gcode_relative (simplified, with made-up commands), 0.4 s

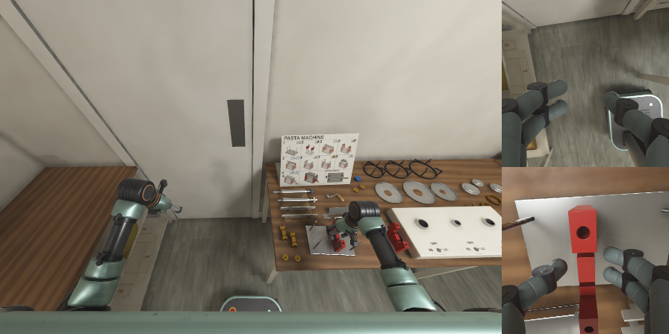R 400 -385 70, 0 0 -100, 4 100 0, 36, tips 0 -27 145, 12 26 147, -12 26 147. L 458 330 197, 24 0 -97, -16 -99 -4, 36, tips 0 27 146, 12 -26 147, -12 -26 147. Base. Head 0 49. Camera 131 0 844, 65 0 -76, 0 -100 0

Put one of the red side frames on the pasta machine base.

T1 G91 G1 X0.0 Y0.0 Z0.0 A0.0 B0.0 C0.0 S22.2
T1 M100 (thumb) 0.0 7.6 0.0
T1 M100 (index) 0.0 -7.6 0.1
T1 M100 (middle) 0.0 -7.6 0.1
T2 G91 G1 X0.0 Y0.0 Z0.0 A0.0 B0.0 C0.0 S36.4
